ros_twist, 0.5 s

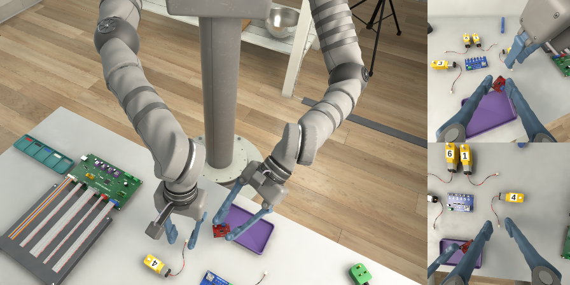R 721 -17 48, 21 -3 -98, -16 -99 0, 30. L 689 80 62, 51 -55 -66, -73 -68 0, 31. Camera 957 89 724, -61 -8 -79, -11 99 -1

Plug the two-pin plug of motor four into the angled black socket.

right_twist: {linear: {x: 0.003, y: 0.000, z: -0.040}, angular: {x: 0.00, y: 0.00, z: -0.13}}
right_gripper: {position: 0.014}
left_twist: {linear: {x: 0.000, y: 0.000, z: 0.000}, angular: {x: 0.00, y: 0.00, z: 0.00}}
left_gripper: {position: 0.000}
